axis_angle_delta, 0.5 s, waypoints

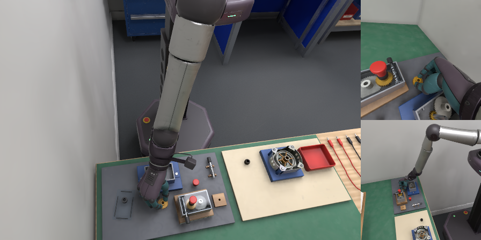R 624 -240 33, 26 22 -94, 64 -77 0, 5, tips 16 31 125, 16 58 126, 7 43 72, -10 40 63, -21 40 57. Camera 806 -297 803, -51 21 -83, 25 97 9

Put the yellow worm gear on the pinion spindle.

position: -0.3 0.1 2.6; rotation: 0.04 0.37 -0.93 0.5; gripper: 0.0; thumb: 0.0 0.9 -0.2; index: 0.1 -0.8 -0.2; middle: 0.0 0.0 -0.4; ring: 0.0 0.0 -0.3; little: 0.0 0.1 -0.3
